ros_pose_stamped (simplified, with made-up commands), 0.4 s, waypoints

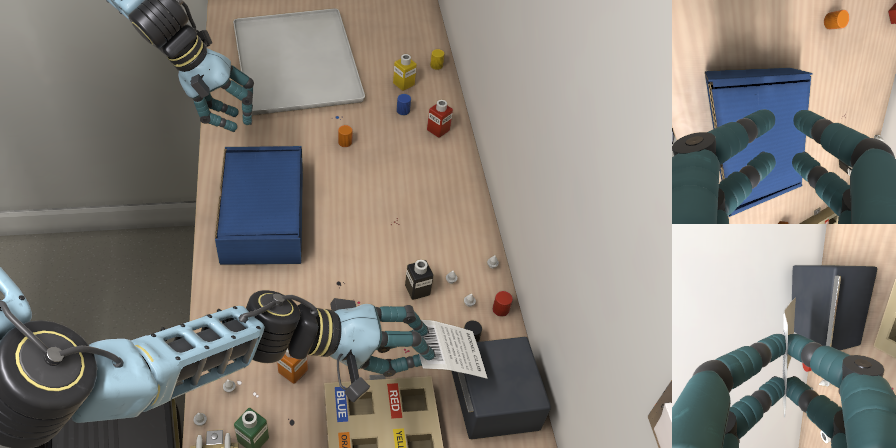R 639 -340 995, 90 -5 -42, -42 2 -91, 0, tips 19 -4 131, 19 7 131, -19 6 130, -19 -5 130. L 463 160 998, 46 -9 -89, 87 -16 47, 12, tips 19 14 131, 19 -14 131, -19 -14 131, -19 15 131. Base. Camera 409 -857 1903, 14 63 -77, 98 -21 0
right_pose: {position: {x: 0.6389, y: -0.3402, z: 0.9948}, orientation: {x: -0.582, y: 0.611, z: -0.389, w: 0.370}}
right_gripper: {position: 0.0000}
right_thumb: {thumb_x: 0.0186, thumb_y: -0.0041, thumb_z: 0.1308}
right_index: {index_x: 0.0186, index_y: 0.0072, index_z: 0.1306}
right_middle: {middle_x: -0.0186, middle_y: 0.0064, middle_z: 0.1301}
right_ring: {ring_x: -0.0186, ring_y: -0.0052, ring_z: 0.1302}
left_pose: {position: {x: 0.4626, y: 0.1602, z: 0.9984}, orientation: {x: 0.746, y: 0.621, z: 0.152, w: 0.185}}
left_gripper: {position: 0.0123}
left_thumb: {thumb_x: 0.0186, thumb_y: 0.0144, thumb_z: 0.1310}
left_index: {index_x: 0.0186, index_y: -0.0142, index_z: 0.1312}
left_middle: {middle_x: -0.0186, middle_y: -0.0144, middle_z: 0.1310}
left_ring: {ring_x: -0.0186, ring_y: 0.0145, ring_z: 0.1312}
base: {forward: 0.0000, left: 0.0000, turn_left: 0.000}

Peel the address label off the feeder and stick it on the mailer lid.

right_pose: {position: {x: 0.5952, y: -0.2615, z: 0.9985}, orientation: {x: -0.678, y: 0.502, z: -0.320, w: 0.431}}
right_gripper: {position: 0.0002}
right_thumb: {thumb_x: 0.0186, thumb_y: 0.0064, thumb_z: 0.1256}
right_index: {index_x: 0.0186, index_y: -0.0067, index_z: 0.1235}
right_middle: {middle_x: -0.0186, middle_y: -0.0071, middle_z: 0.1232}
right_ring: {ring_x: -0.0186, ring_y: 0.0071, ring_z: 0.1237}
left_pose: {position: {x: 0.4621, y: 0.1603, z: 0.9986}, orientation: {x: 0.746, y: 0.621, z: 0.153, w: 0.185}}
left_gripper: {position: 0.0122}
left_thumb: {thumb_x: 0.0186, thumb_y: 0.0145, thumb_z: 0.1316}
left_index: {index_x: 0.0186, index_y: -0.0140, index_z: 0.1312}
left_middle: {middle_x: -0.0186, middle_y: -0.0146, middle_z: 0.1314}
left_ring: {ring_x: -0.0186, ring_y: 0.0143, ring_z: 0.1314}
base: {forward: 0.0000, left: -0.0001, turn_left: 0.000}
